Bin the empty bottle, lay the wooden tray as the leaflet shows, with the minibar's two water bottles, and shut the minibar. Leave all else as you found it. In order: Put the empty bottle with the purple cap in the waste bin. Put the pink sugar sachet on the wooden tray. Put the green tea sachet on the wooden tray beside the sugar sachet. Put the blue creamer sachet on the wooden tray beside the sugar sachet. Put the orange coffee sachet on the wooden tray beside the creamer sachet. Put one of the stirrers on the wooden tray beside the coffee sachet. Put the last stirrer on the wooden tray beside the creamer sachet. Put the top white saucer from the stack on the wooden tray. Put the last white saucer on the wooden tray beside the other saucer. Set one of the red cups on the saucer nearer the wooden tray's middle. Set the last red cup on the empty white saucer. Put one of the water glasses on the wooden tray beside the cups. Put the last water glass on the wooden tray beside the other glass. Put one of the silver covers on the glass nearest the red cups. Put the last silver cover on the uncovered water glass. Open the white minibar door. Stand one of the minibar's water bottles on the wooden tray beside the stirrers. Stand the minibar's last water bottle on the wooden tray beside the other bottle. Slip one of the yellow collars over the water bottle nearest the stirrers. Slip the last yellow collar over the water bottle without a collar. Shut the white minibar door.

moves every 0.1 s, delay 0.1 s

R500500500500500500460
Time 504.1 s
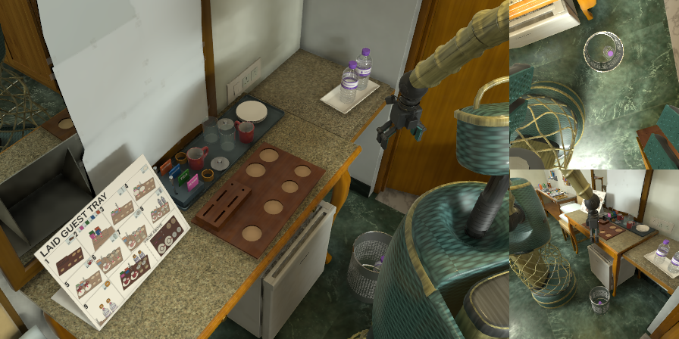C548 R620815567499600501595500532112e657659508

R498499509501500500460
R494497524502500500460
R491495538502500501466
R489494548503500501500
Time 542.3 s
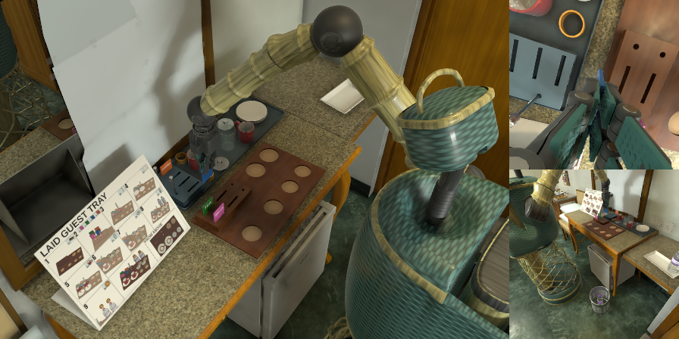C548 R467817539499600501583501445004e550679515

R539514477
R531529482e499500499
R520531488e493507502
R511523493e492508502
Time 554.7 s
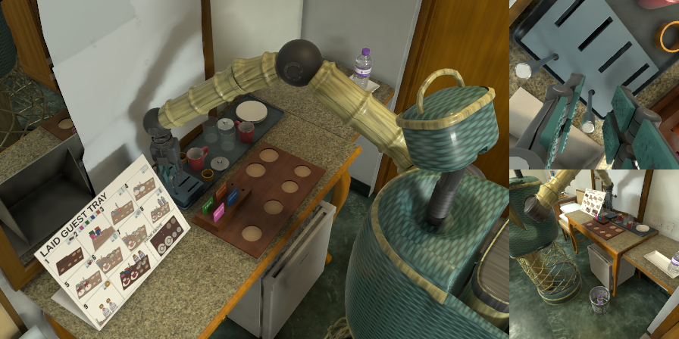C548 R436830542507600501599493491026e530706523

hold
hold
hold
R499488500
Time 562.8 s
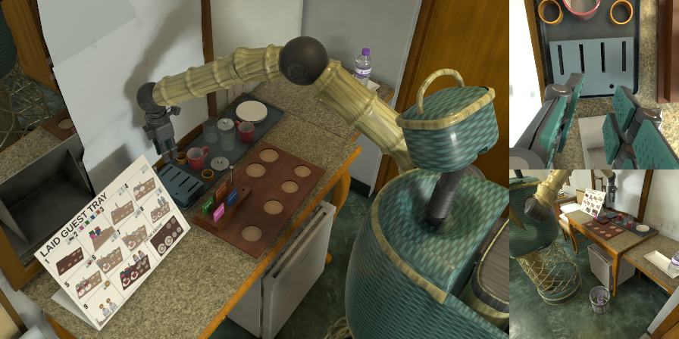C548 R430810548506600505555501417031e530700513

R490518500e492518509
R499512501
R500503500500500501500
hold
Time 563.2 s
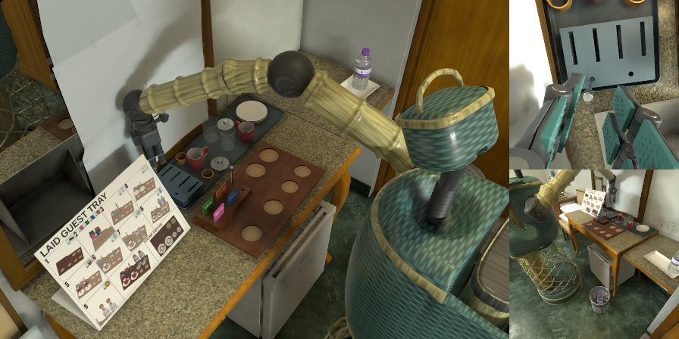C548 R423816548507600506551502414031e525710516

hold
hold
hold
R501500500
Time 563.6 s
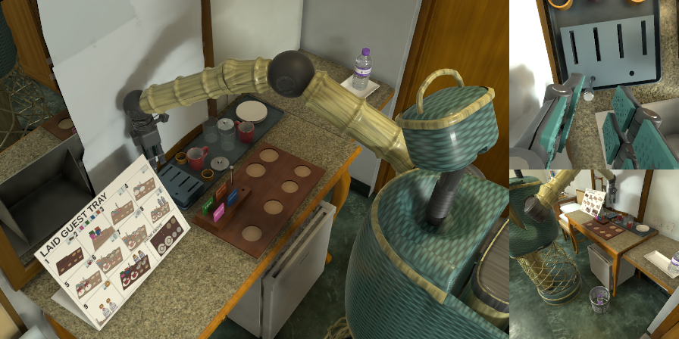C548 R423816548506600506551502414031e525710516

hold
hold
hold
R502511501
R504523503
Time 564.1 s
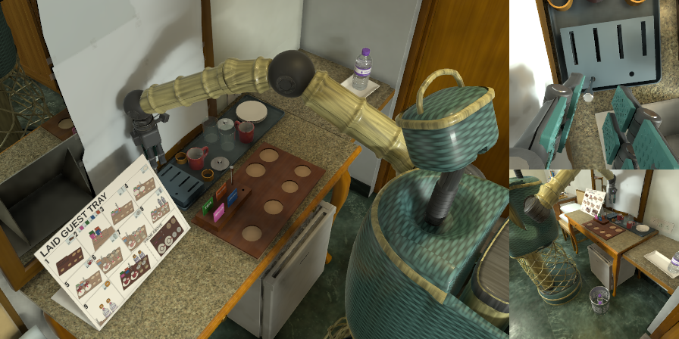C548 R423816548506600506551502414031e525710516

R504526503
R502521503
R501517501
R501515500
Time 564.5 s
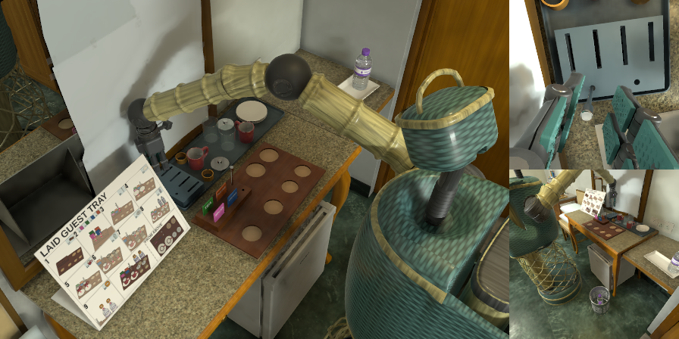C548 R424826549506600506551502414031e524714517

R501509500
hold
hold
R500499500500500501469
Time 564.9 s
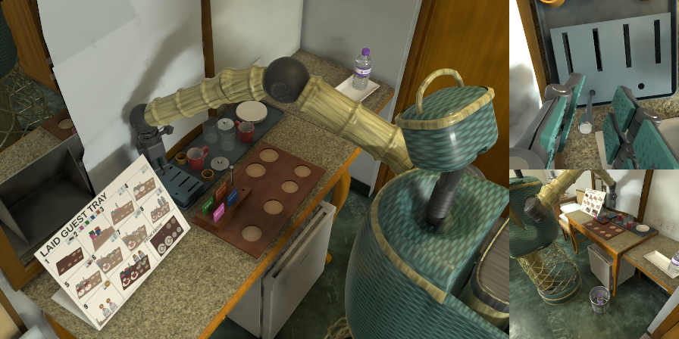C548 R424830549506600506551502414031e523716517

hold
hold
hold
hold
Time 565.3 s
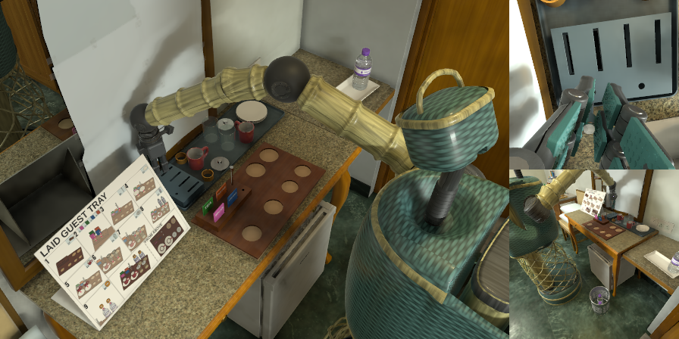C548 R424830549505600506551502414011e523715518

hold
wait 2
R500488499
R499475499
R499464499e508484499
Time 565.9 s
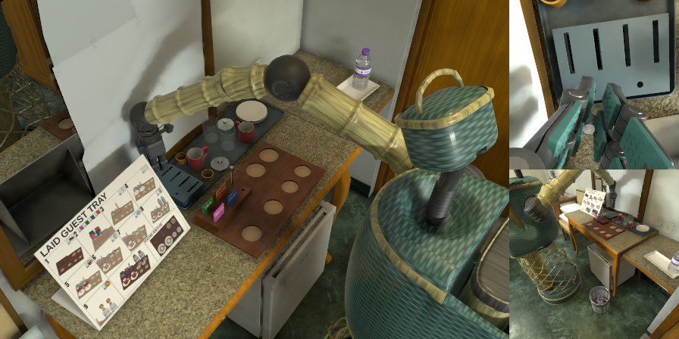C548 R424826549505600506551503414011e523714517

R502460499e511480500
R512460499499498500500
R525465497499495500500
R538474496499493500500
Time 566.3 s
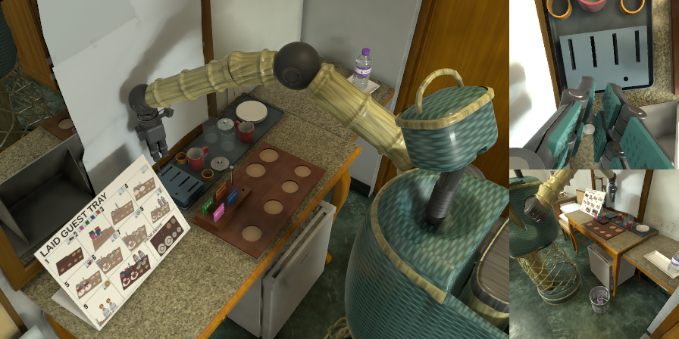C548 R428810549505600506553502415011e529704517

R547483495498492500500
R550488495498491500500e538462509
R550488495498491500500e539465510
R550488495498491500500e540467509
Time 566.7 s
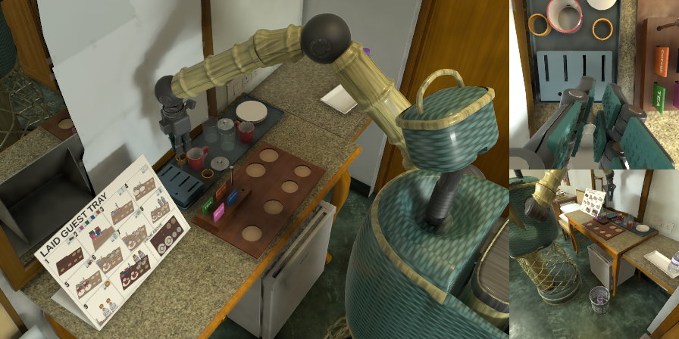C548 R448802547503600505563502423011e544686518

R549488495498491500500e540470509
R549489495498491500500e541473509
R550489495498491500500e542475508
R550490495498491500500e542478509
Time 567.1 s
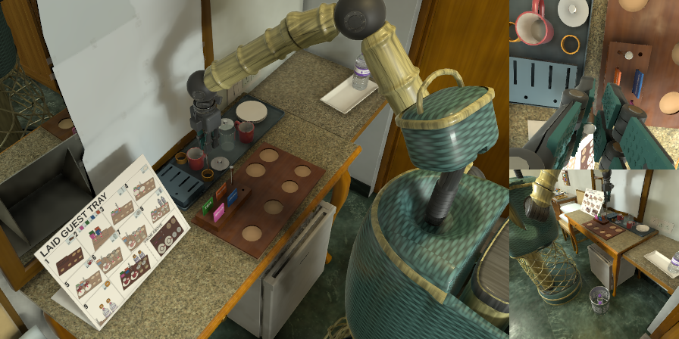C548 R470797545501600503573501432011e563672522

R549495495498491500500e540481510
R546510496498491500500e531489511
R540525496499492500500e518497512
R526537497499495499500e500506512
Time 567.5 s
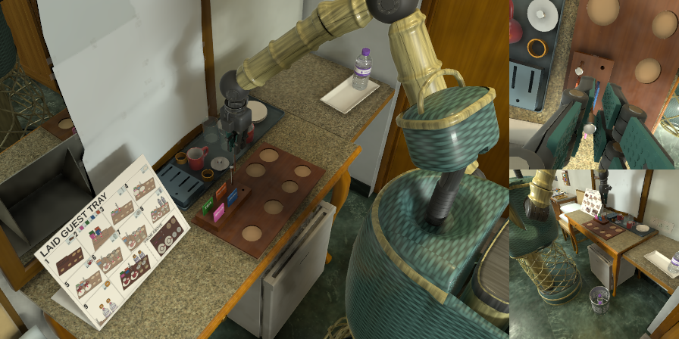C548 R491799543499600501582501443011e580663526

R515543498e486512510
R506537499500499500500e482513507
R501525500e486510504
R501512500
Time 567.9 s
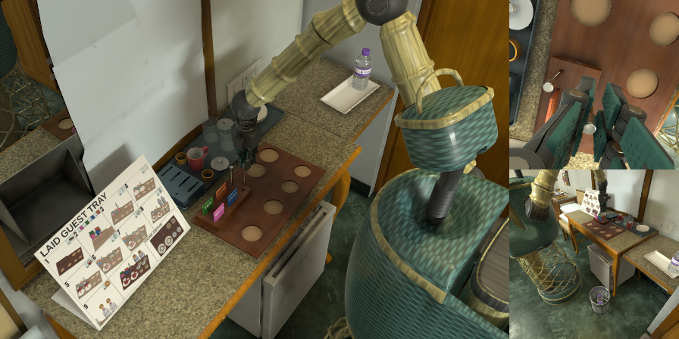C548 R496815542500600500584500446011e576667530

hold
hold
hold
R497503502
R495506504
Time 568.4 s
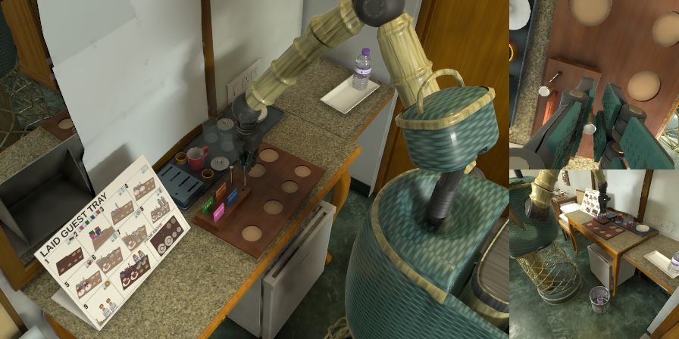C548 R497817542499600500584500446011e574669530

R495508504499500500500
R496508503
R498507502
R499506501
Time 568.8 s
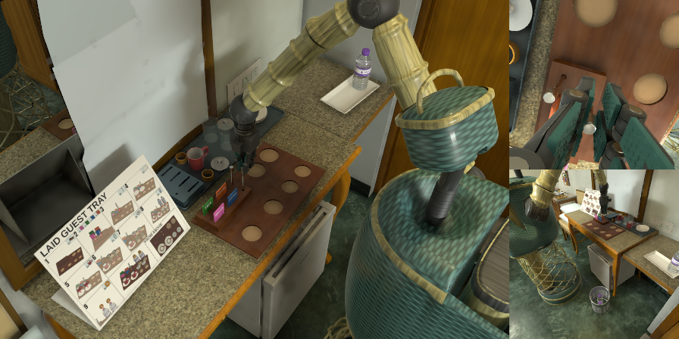C548 R495820544500600499584500446011e572671533

R500508500
R500511499
R500513499
R500512499500500500517
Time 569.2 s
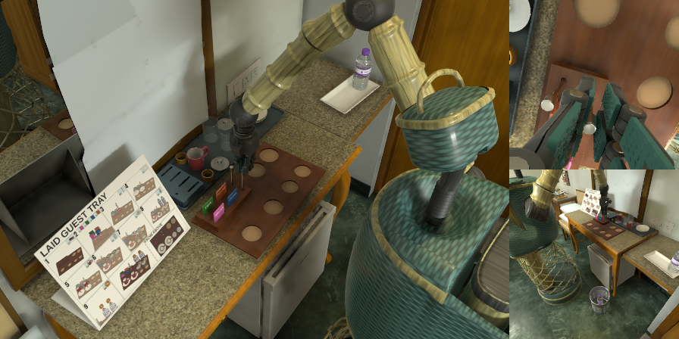C548 R494824544499600499584500446011e569673533

R500507500
hold
hold
hold
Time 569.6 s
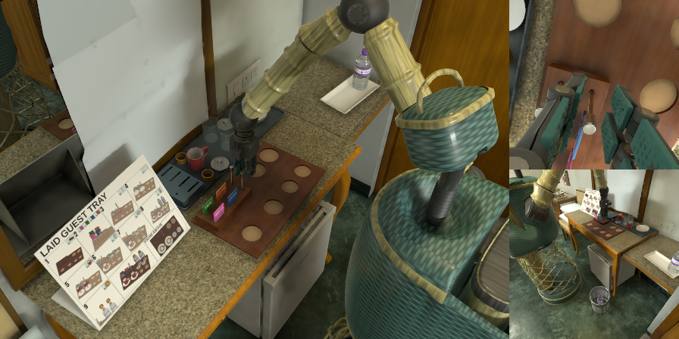C548 R494828544500600499584500446028e567675533

hold
hold
hold
hold
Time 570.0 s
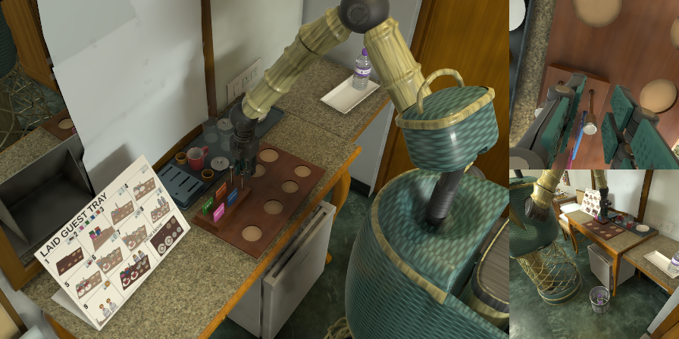C548 R494827544499600499584500446028e567675533

hold
hold
R500484499e511493500
R500470503500499500500e521487500
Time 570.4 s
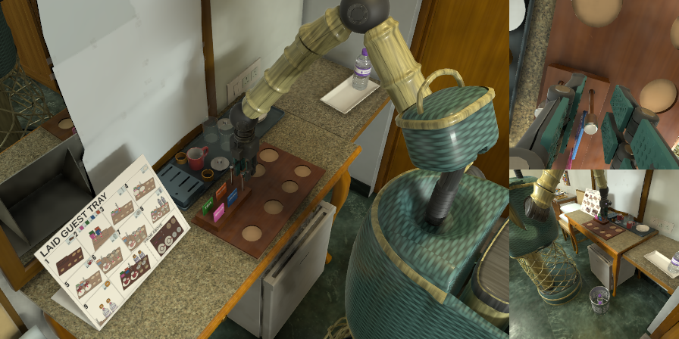C548 R494827544499600499584500446028e567675533

R500472520500496500500e522493511
R499485538500492500500e519505526
R497497550500489500500e515515534
R498504553500488500500e512520536
